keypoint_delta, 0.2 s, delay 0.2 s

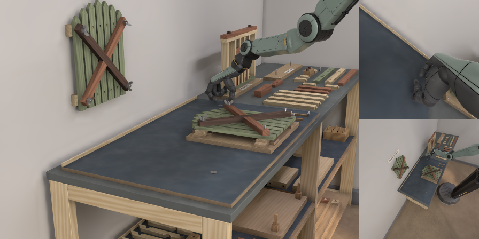R 164 557 2040, 0 100 0, -87 0 49, 12, tips 22 34 129, 23 79 131, 8 52 90, -14 49 79. Base. Camera 580, -1 29 96, 100 2 0

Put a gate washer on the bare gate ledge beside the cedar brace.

R499515498496500503504500498t500500500m500500500r500500500 B500500500
